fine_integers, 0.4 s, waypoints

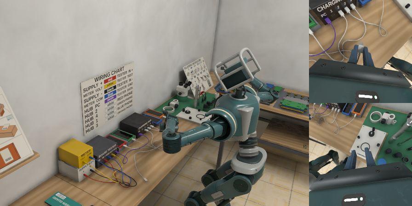R 292 -390 259, 54 39 -74, 59 -81 -1, 26. L 400 147 111, 41 -51 -76, -78 -63 0, 16. Base. Camera -373 1605 1087, 46 -78 -43, -85 -53 4
29172,-39022,25912,-26091,-8412,-9960,2598,39969,14703,11142,24287,-11564,9035,1584,0,0,0

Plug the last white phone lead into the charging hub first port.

29180,-39013,25889,-26083,-8419,-9962,2598,48175,11813,10146,27682,-5444,10470,0,-5,-2,1
